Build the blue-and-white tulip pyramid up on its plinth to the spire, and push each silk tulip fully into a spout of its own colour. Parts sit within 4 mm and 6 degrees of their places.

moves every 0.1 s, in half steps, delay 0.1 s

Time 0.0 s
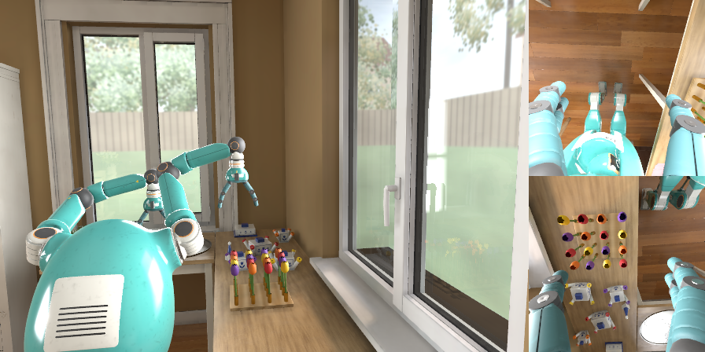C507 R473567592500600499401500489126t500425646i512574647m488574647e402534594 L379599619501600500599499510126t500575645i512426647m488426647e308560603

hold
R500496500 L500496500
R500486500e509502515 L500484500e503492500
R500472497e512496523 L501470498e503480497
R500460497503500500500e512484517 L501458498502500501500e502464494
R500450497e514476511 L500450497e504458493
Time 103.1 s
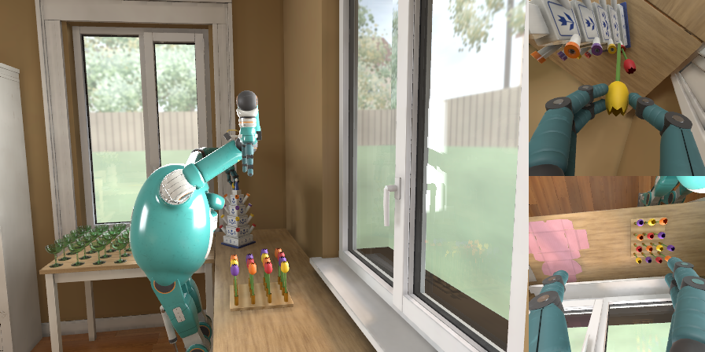C507 R486529543500600500490500600126t500425646i512574647m488574647e482506609 L450578834530593480442535573024t500522645i512481646m488482646e399525777

L512526516490460497500
L505520503493474498500
L500508497497486500500
hold
L500500500500500500500
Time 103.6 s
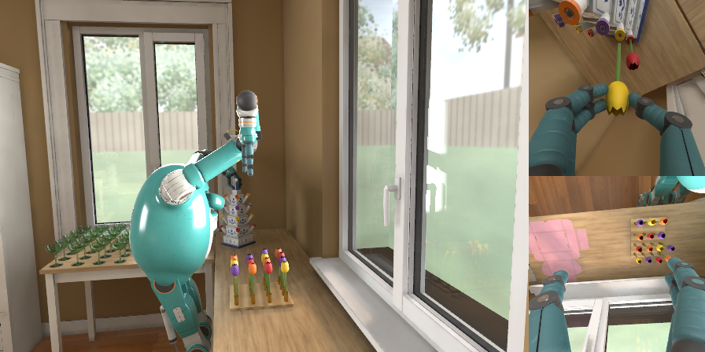C507 R486529543500600500490500600126t500425646i512574647m488574647e482506609 L453583836537591482425540552024t500522645i512481646m488482646e402528778

hold
hold
L498514491
L497526480
L497528477498500501500
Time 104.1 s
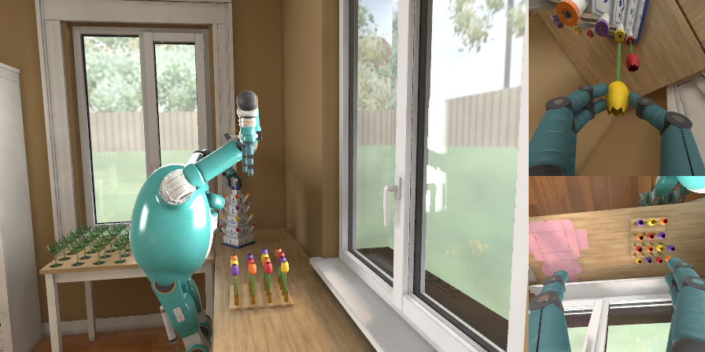C507 R486529543499600500490500600126t500425646i512574647m488574647e482506609 L452585835537591482425540552024t500522645i512481646m488482646e401527778

L498524481
L502522486
L502522486
L502528480
L503536475
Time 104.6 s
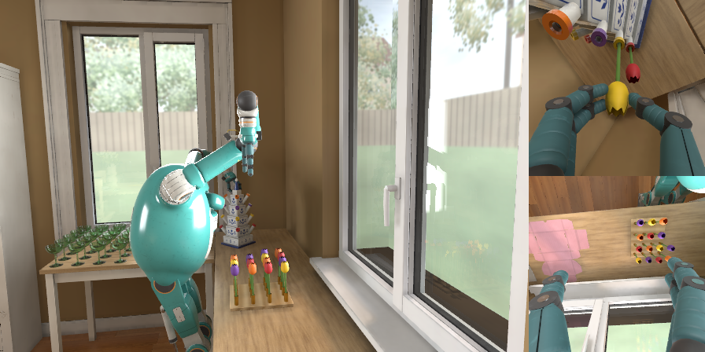C507 R486529543499600500490500600126t500425646i512574647m488574647e482506609 L452592830537591482425540552024t500522645i512481646m488482646e397524777

L504538473498502501500
L504536476
L502524483
L501512492
hold
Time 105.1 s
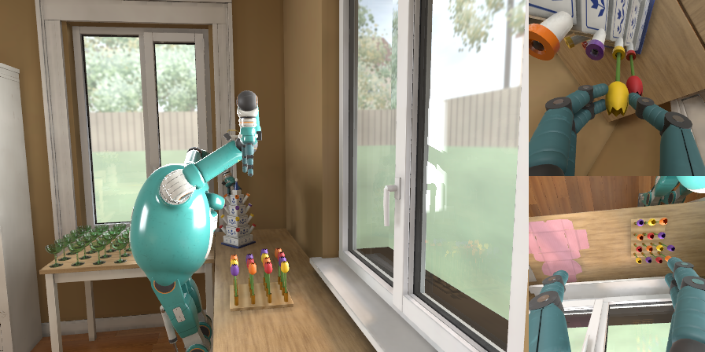C507 R486529543499600500490500600126t500425646i512574647m488574647e482506609 L453599825536591481425540552024t500522645i512481646m488482646e395522776

hold
L502504496
L502506496t500488496i500509497m500508498
Lt500496499i500503499m500503499
L500504497t500501500i500499500m500499500
Lt500502500i500498500m500498500
L502500499t500503500i500497500m500497500
L497490502t500504500i500496500m500496500
L491474505t500510500i500490500m500490500
